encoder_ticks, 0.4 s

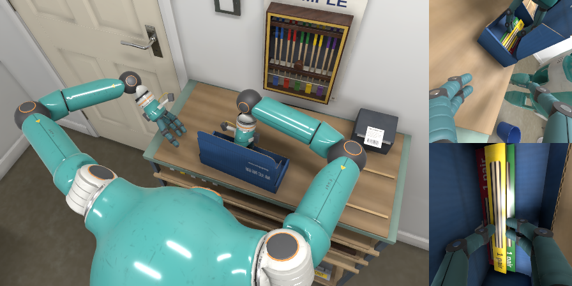R joints 93 36 -66 98 99 -96 86, 385 -13 894, -30 1 -96, 95 -6 -30, 16, tips 0 -17 146, 12 17 147, -12 16 147. L joints 61 88 -50 111 -44 67 -122, 383 212 931, -21 -71 -67, -76 -32 57, 97, tips 0 58 145, 12 -56 147, -12 -56 147. Torso joints 439. Base. Camera -128 -234 1855, 48 29 -83, 39 -92 -9
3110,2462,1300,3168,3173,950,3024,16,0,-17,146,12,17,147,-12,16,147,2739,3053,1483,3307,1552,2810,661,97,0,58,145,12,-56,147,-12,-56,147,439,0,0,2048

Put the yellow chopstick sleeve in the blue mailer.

3093,2446,1309,3108,3234,924,2985,0,0,-3,141,12,5,143,-12,5,144,2738,3053,1484,3307,1552,2810,661,97,0,58,145,12,-57,147,-12,-56,147,439,0,0,2048
